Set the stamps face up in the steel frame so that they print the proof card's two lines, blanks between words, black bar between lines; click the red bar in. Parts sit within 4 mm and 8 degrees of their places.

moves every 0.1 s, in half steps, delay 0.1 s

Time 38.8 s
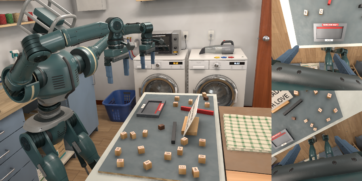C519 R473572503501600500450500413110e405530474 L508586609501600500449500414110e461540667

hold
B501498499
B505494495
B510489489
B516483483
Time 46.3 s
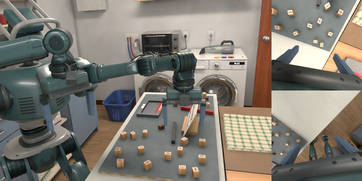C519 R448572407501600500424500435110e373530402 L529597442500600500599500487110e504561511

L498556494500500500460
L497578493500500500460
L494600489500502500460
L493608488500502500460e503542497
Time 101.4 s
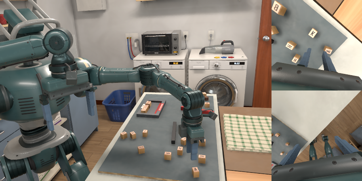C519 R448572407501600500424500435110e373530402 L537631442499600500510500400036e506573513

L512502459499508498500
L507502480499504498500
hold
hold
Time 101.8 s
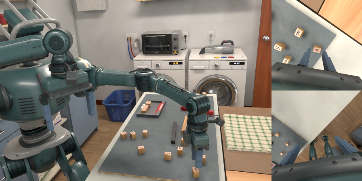C519 R448572407501600500424500435110e373530402 L539632435500600500504500400036e501574500

L500500500
hold
L500502500
L497516499
L494532496e499506498
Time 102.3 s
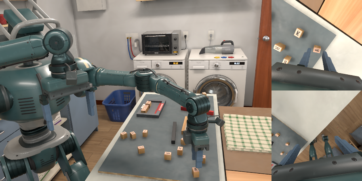C519 R448572407501600500424500435110e373530402 L539632435500600500504500400036e501574500

L494538496
L497530499
L500522500
L500510500500500500483
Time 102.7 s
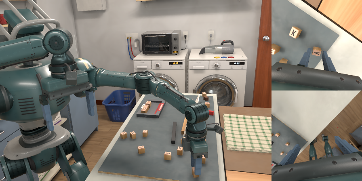C519 R448572407501600500424500435110e373531402 L538639434500600500504500400036e501576499

L500504500
hold
hold
L500496500
L500476500500500500493
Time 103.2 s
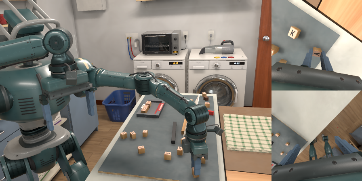C519 R447572407501600500424500435110e373531402 L538640434500600500504500400025e501577499

L501454502500500500504
L498448511500498500500
L495460527500494500500
L491474555501488502500
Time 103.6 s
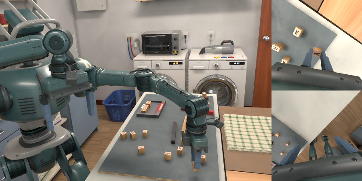C519 R447572407501600500424500435110e373531402 L538633435500600500505500400025e501574501

L485482580499484503500
L480486606499478503500
L476490622501474502500e515488637
L475494631501472502500e505490637
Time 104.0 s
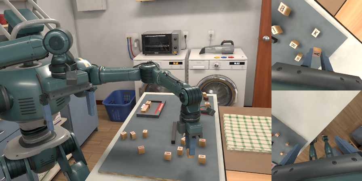C519 R448572407501600500424500435110e373531402 L535628450500600499515499401025e507571520

L474494634501472502500
L475494633501472502500
L476496635501472502500
L476496635503472501500
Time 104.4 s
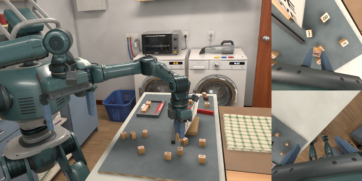C519 R448572407501600500424500435110e373530402 L531627478500600499535499406025e506571549

L475496633503472501500
L475498631501472502500
L477500633501472502500
L477500633501474502500
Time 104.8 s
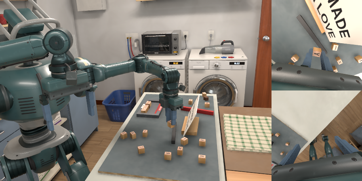C519 R448572407501600500424500435110e373530402 L526626505500600499553499415025e495574575

L477500633500474500500e411528587
L475502633502472499500e404532581
L477504631501472502500e404526568
L477504633503472501500e402518558
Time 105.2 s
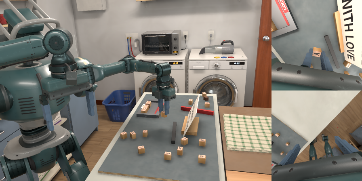C519 R448572407501600500424500435110e373530402 L521626533501600499568499427025e477579594

L477506633502474499500e401520548
L477506631500474500500e403516539
L478508630500472500500e409510530
L477508633503472501500e419506522
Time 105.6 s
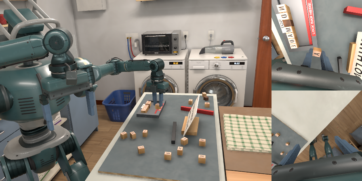C519 R448572407501600500424500435110e373530402 L517627561500600499581499442025e456583605

L477508633503474501500e427508515
L480508627502474499500e435508509
L481508618502474499500
L482508599502480499500
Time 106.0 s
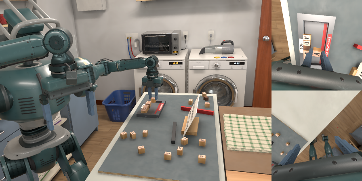C519 R448572407501600500424500435110e373530402 L512629588500600500591500459025e440585608

L487504573500486500500
L494504545500490500500
L498502522
hold
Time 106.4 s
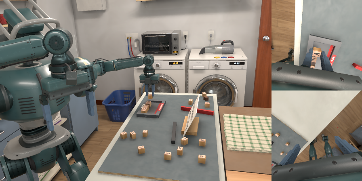C519 R448572407501600500424500435110e373530402 L509630604500600499595500470025e435584609

hold
L500500500
hold
L499500498
L498506488502500499500
L496514478
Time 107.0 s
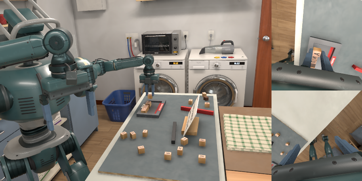C519 R448572407501600500424500435110e373530402 L509631605500600500596500471025e434584609

L495522481
L496528489
L499530496
L499526496e499514498
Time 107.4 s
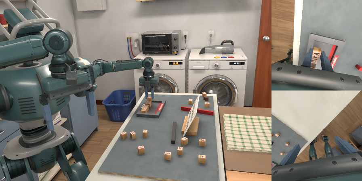C519 R448572407501600500424500435110e373530402 L508635602500600501596500471025e433585609

L499516496e499512498
L496508495
hold
L499502498500502500510
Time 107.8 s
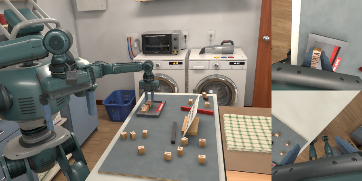C519 R448572407501600500424500435110e373530402 L508639601500600501596500471025e433587608

L499502498500502500506
L500500500500500500500
hold
L500496500
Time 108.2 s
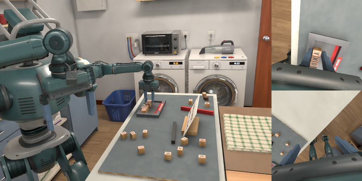C519 R448572407501600500424500435110e373530402 L508639601500600501595500470031e432588608

L502478499
L501462497
L502466489500504500500
L503480475500508500505
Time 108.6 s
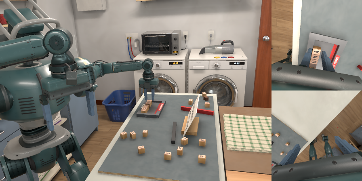C519 R448572407501600500424500435110e373530402 L508635601500600501595500470031e433586609

L510488452500516500500
L513488427500526500500e527500498
L516488402500534500500e545500496
L519488386498538501500e557498493
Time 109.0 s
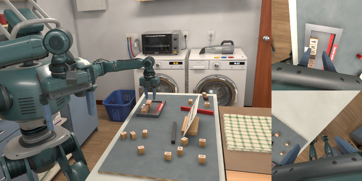C519 R448572407501600500424500435110e373530402 L510631591501600501591500460036e436585608

L521490381498540501500e567494490
L521492379498540501500e575492484
L520494377500542500500e587490476
L520494377500542500500e589492471
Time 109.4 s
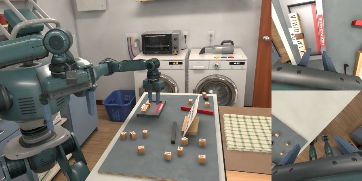C519 R448572407501600500424500435110e373530402 L514629567501600501577500436036e450584606

L522496376498542501500e595486462
L521498379498540501500e596482453
L521498379498540501500e595480445
L521498381498540501500e590480438
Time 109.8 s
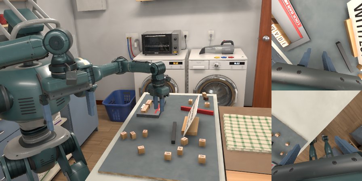C519 R448572407501600500424500435110e373531402 L518628541500600501554500416036e469581599

L521502379498542501500
L521504379500542500500
L521506381500540500500
L521506381497540499500
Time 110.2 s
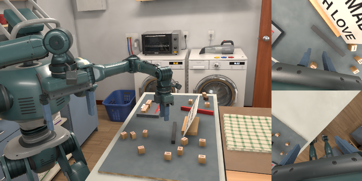C519 R448572407501600500424500435110e373530402 L522628516500600501526501403036e488576583

L521508379497540499500
L522508378498542501500
L522508383500540500500
L520508390499538498500e532486398
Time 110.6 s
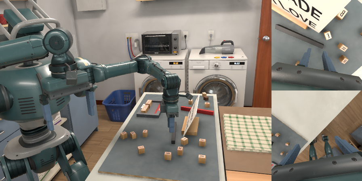C519 R448572407501600500424500435110e373530402 L526630490500600500497500400036e502572562

L517506408499530498500
L513504433497522499500
L506504459498514501500
L504502482
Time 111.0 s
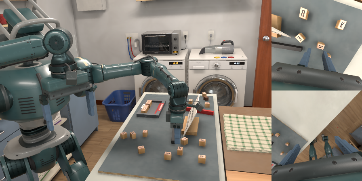C519 R448572407501600500424500435110e373530402 L529631471500600500474500403036e507571543

L502500493499502498500
hold
hold
hold
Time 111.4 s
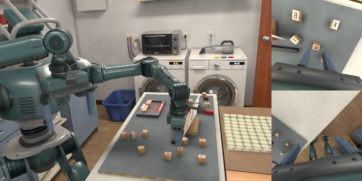C519 R448572407501600500424500435110e373530402 L529631468500600500471500404036e507571540

L503518503
L504536505500502500500
L504542505
L503534501
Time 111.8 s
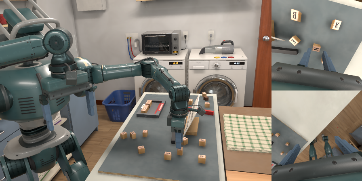C519 R448572407501600500424500435110e373530402 L530635469500600500471500404036e507572540

L500522500
L500510500500500500483
hold
hold
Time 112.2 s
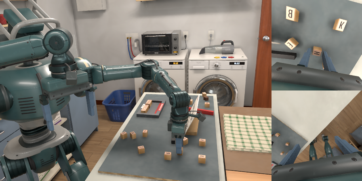C519 R448572407501600500424500435110e373530402 L530640469500600500471500404036e507574540

hold
L500496500
L500476500
L500454500500500500493
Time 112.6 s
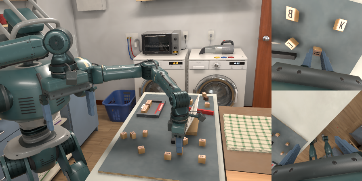C519 R448572407501600500424500435110e373530402 L530640469500600500471500404025e507574540

L498450511500504500504
L495458527500508500500
L493472554501516502500
L488480577501524502500
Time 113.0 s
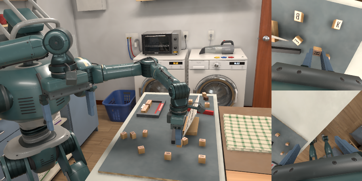C519 R448572407501600500424500435110e373530402 L530631471500600500468500405025e507571544

L485486602500532500500
L481488620500540500500
L480492629499542503500
L480494629501542502500
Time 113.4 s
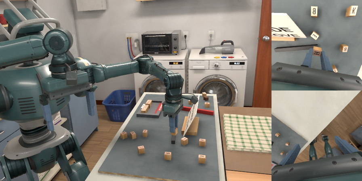C519 R448572407501600500424500435110e373530402 L527627492501600500448500415025e501572563

L480494629500542500500
Re501500502 L482494627500542500500e422526594
L482498629501542502500
L480500629501542502500
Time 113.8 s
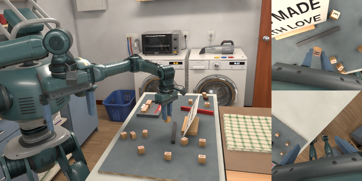C519 R448572407501600500424500435110e373530402 L523626519501600499425500434025e487576585

L481500631500542500500
L482500629500542500500e406526557
L483504630502542499500
L482506629500542500500
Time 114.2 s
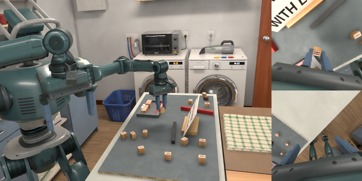C519 R447572407501600500424500435110e373530402 L520626546500600499409500459025e467582600

L481506631500542500500e413512531
L482506629500542500500e421508523
L483508630502544499500e427506517
L483510630502544499500e440500512
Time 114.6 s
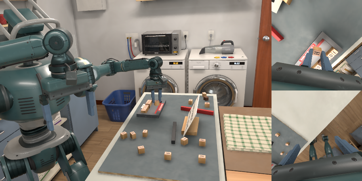C519 R447572407501600500424500435110e373530402 L516627573500600499401500488025e449585606

L483510624502542499500e448498509
L484510617502538499500
L485508597500532500500
L489508573500524500500
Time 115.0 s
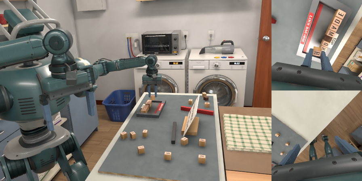C519 R448572407501600500424500435110e373530402 L512629599500600500401500517025e438584608

L495504543502516499500
L497502520
L499500509
hold
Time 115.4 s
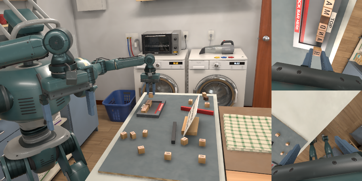C519 R448572407501600500424500435110e373530402 L511631610500600500404500529025e436583609

hold
L501500497
hold
hold
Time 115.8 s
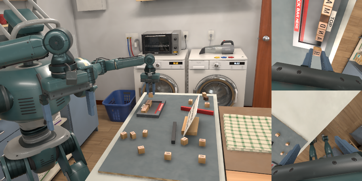C519 R448572407501600500424500435110e373530402 L511631610500600500404500529025e436583609

L496504484
L494508472
L494512479
L497514493500502500500
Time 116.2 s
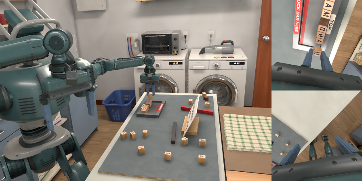C519 R448572407501600500424500435110e373530402 L510631607500600501404500529025e435583609

L499518498
L500524500
L500524500e495516498
L498524501
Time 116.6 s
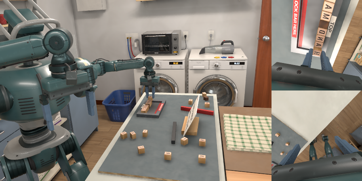C519 R448572407501600500424500435110e373530402 L510635606500600501405499530025e435584609

L498516501
L498510501
hold
hold
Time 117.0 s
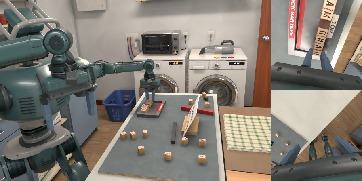C519 R448572407501600500424500435110e373530402 L510639606500600501405500530025e434586608

L500500500500500500510
L500500500500500500506
hold
hold
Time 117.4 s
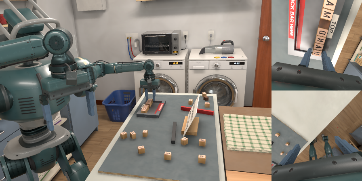C519 R448572407501600500424500435110e373530402 L510639606500600501405500530033e434587608

L500496500
L500478500
L501462497
L503466490
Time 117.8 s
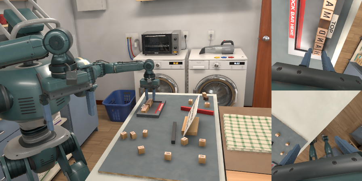C519 R448572407501600500424500435110e373530402 L510637606500600501405500530031e434586608

L506480476500498500495
L513488455
L521488430500498500500e529502498
L525488407500496500500e541504495
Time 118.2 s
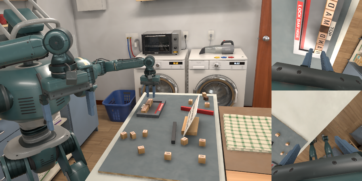C519 R448572407501600500424500435110e373530402 L511632601500600501404500529026e436584609

L527488391e555500492
L530492386498496501500e562496489
L531494384498496501500e571498484
L531498384500496500500e577500477
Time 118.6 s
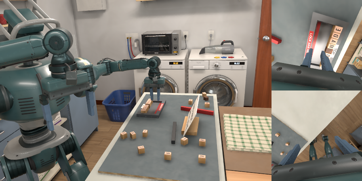C519 R448572407501600500424500435110e373530402 L516629580500600501404500527026e447584607

L529500384500496500500
L531502384498496501500
L530506386498496501500
L530510386500496500500
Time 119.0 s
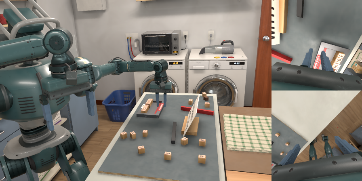C519 R448572407501600500424500435110e373530402 L523629556500600501403500524026e463582602

L530512386499496498500e586484444
L529514389499496498500e580486440
L528514398498496501500
L523510414498496501500
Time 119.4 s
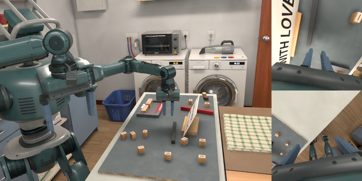C519 R448572407501600500424500435110e373530402 L528632532500600501402500521026e481579590

L517510436
L511506462
L506502481
L502500495
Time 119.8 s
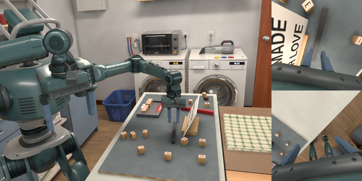C519 R448572407501600500424500435110e373530402 L532634518499600500402499519026e491576580

hold
hold
hold
L499510492
L497520486
